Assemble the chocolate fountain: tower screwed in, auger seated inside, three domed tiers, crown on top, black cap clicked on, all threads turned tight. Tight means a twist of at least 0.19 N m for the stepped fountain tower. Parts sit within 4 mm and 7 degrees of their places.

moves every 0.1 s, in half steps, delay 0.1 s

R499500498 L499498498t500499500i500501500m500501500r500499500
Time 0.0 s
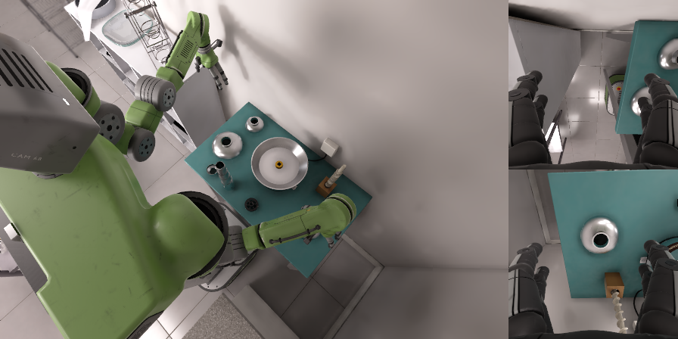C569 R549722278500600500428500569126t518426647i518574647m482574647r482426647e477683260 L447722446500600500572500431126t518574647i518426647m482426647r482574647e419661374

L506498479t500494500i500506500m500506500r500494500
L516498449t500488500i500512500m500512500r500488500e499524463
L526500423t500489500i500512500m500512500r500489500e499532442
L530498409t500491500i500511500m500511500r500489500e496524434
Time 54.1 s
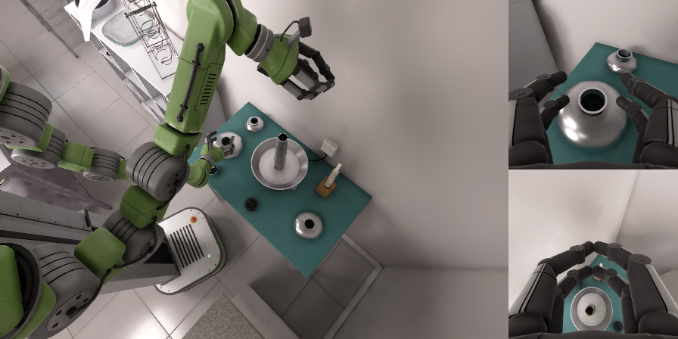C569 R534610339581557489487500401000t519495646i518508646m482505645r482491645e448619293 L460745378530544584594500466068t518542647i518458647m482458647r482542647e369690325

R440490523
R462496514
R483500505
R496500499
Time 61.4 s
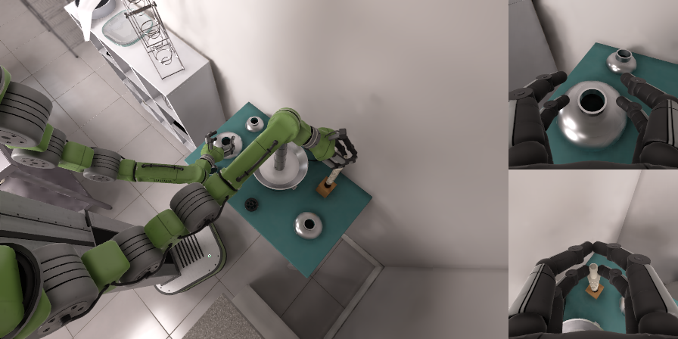C569 R568677325581558489487500401000t519493646i518507646m482512647r482488647e460653281 L460745378530544584594500466068t518542647i518458647m482458647r482542647e368690325

R453400517
R449398518
R449400518
R450398520
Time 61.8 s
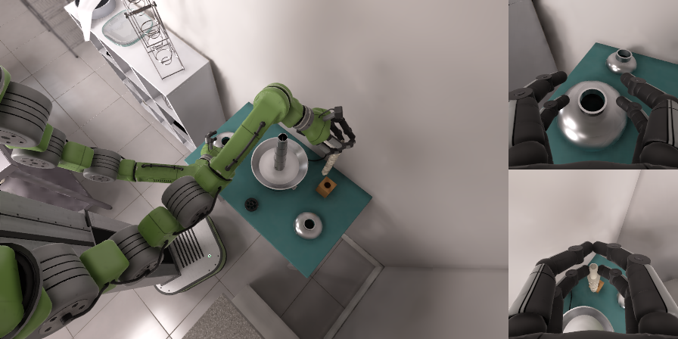C569 R559656328581558490487500401000t519493646i518507646m482512647r482488647e457646283 L460745378530544584594500466068t518542647i518458647m482458647r482542647e368690325

R450398520
R449398518
R449398518
R449398518
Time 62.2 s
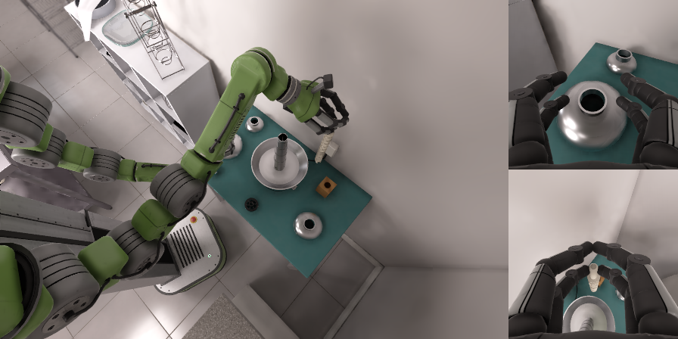C569 R549635333581558490487500401000t519493646i518507646m482512647r482488647e454636287 L460745378530544584594500466068t518542647i518458647m482458647r482542647e368690325

R449400518
R443408520
R436420522
R426448525
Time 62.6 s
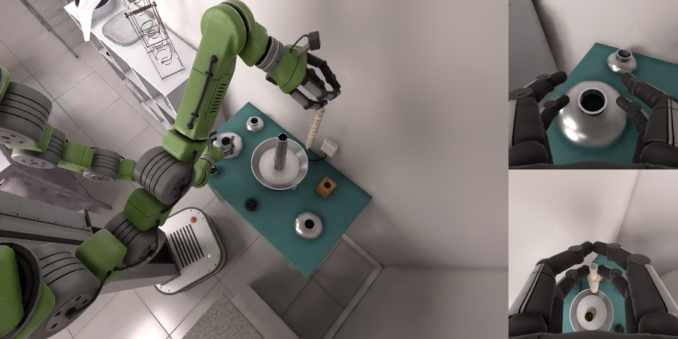C569 R539615337581558490487500401000t519493646i518507646m482512647r482488647e450622292 L460745378530544584594500466068t518542647i518458647m482458647r482542647e368690325

R423470528
R436488524
R459494515
R480500504
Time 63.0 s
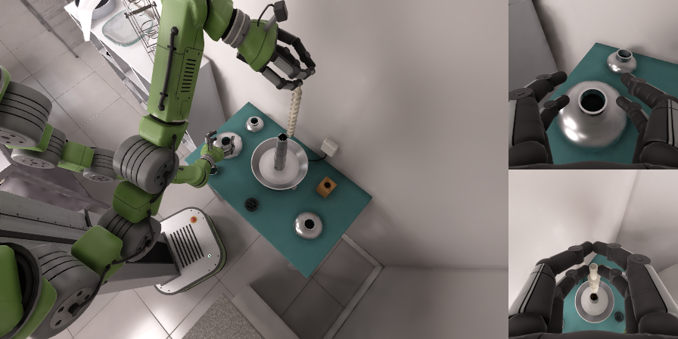C569 R524607343581558490487500401000t519493646i518507646m482512647r482488647e443617295 L459745378530544584594500466068t518542647i518458647m482458647r482542647e368690325

hold
hold
hold
hold
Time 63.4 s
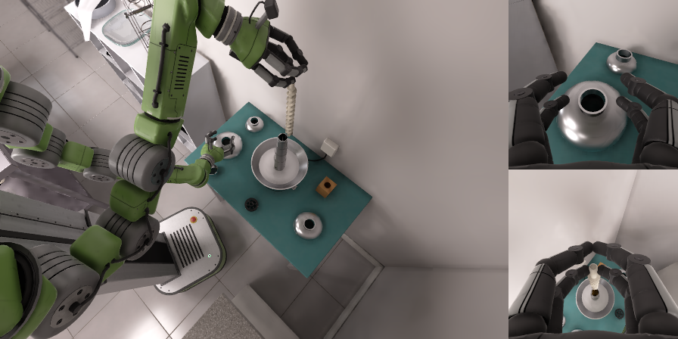C569 R522608344581558489487500401000t519493646i518507646m482512647r482488647e442617296 L460745378530544584594500466068t518542647i518458647m482458647r482542647e369690325

hold
hold
R496498495
hold
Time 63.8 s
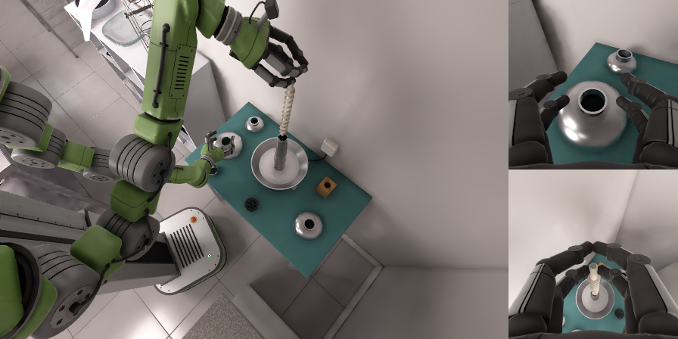C569 R522608344581558489487500401000t519493646i518507646m482512647r482488647e442617296 L460745378530544584594500466068t518542647i518458647m482458647r482542647e368690325

hold
hold
hold
hold
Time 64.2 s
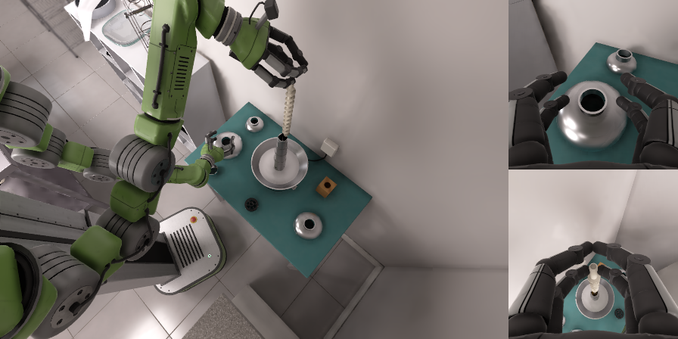C569 R522608344581558489487500401000t519493646i518507646m482512647r482488647e442617296 L460745378530544584594500466068t518542647i518458647m482458647r482542647e369690325

hold
hold
hold
hold
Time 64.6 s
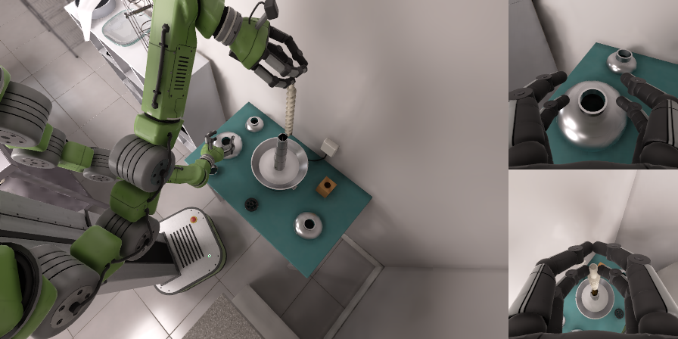C569 R521608344581558489487500401000t519493646i518507646m482512647r482488647e442617296 L460745378530544584594500466068t518542647i518458647m482458647r482542647e368690325

hold
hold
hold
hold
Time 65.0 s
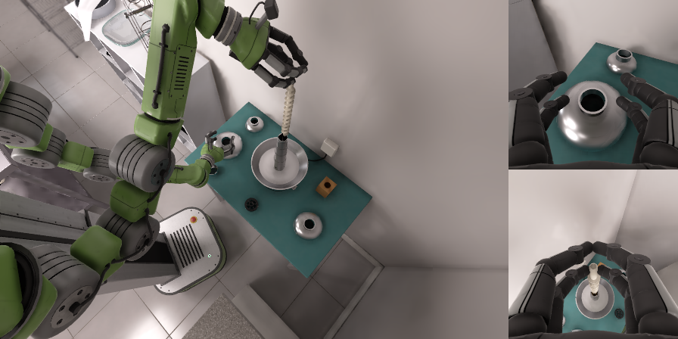C569 R522608344581558489487500401000t519493646i518507646m482512647r482488647e442617296 L460745378530544584594500466068t518542647i518458647m482458647r482542647e369690325

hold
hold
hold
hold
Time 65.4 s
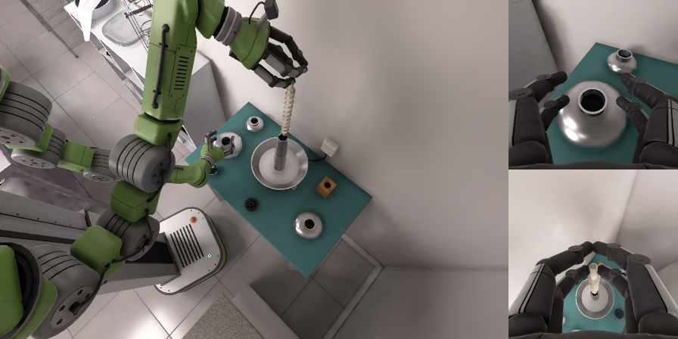C569 R522608344581558489487500401000t519493646i518507646m482512647r482488647e442617296 L460745378530544584594500466068t518542647i518458647m482458647r482542647e368690325

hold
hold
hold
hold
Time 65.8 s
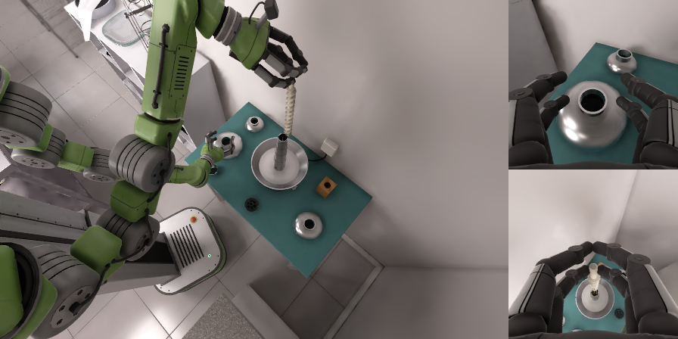C569 R522608344581558489487500401000t519493646i518507646m482512647r482488647e442617296 L460745378530544584594500466068t518542647i518458647m482458647r482542647e369690325

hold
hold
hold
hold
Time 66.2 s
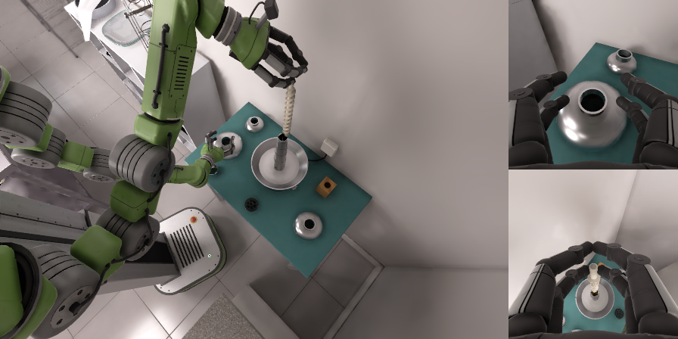C569 R522608344581558489487500401000t519493646i518507646m482512647r482488647e442617296 L460745378530544584594500466068t518542647i518458647m482458647r482542647e368690325

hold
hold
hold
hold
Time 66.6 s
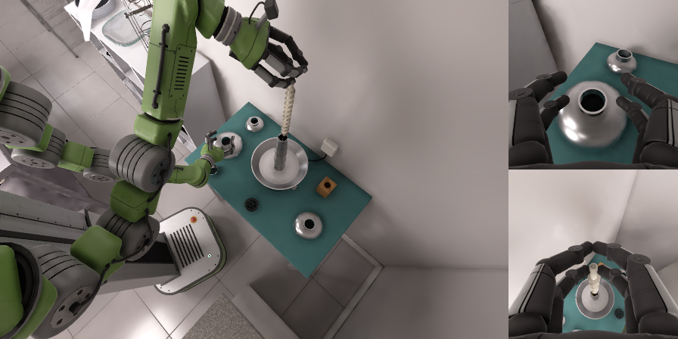C569 R522608344581558489487500401000t519493646i518507646m482512647r482488647e442617296 L460745378530544584594500466068t518542647i518458647m482458647r482542647e369690325

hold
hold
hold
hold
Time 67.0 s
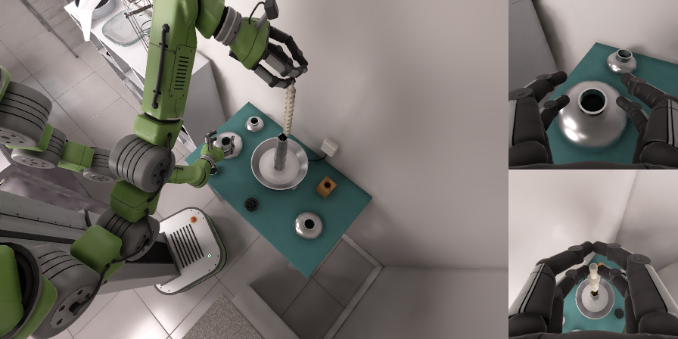C569 R522608344581558489487500401000t519493646i518507646m482512647r482488647e442617296 L460745378530544584594500466068t518542647i518458647m482458647r482542647e369690325

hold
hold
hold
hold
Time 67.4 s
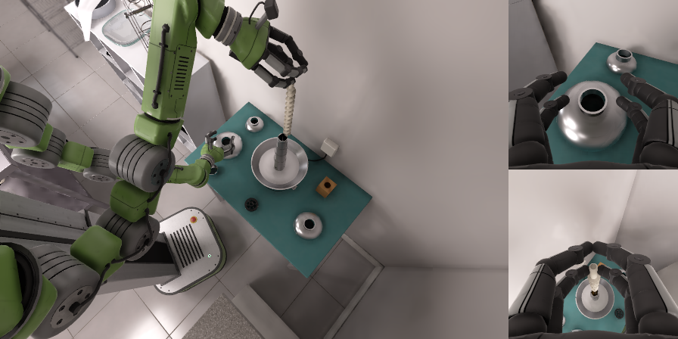C569 R522608344581558489487500401000t519493646i518507646m482512647r482488647e442617296 L460745378530544584594500466068t518542647i518458647m482458647r482542647e368690325

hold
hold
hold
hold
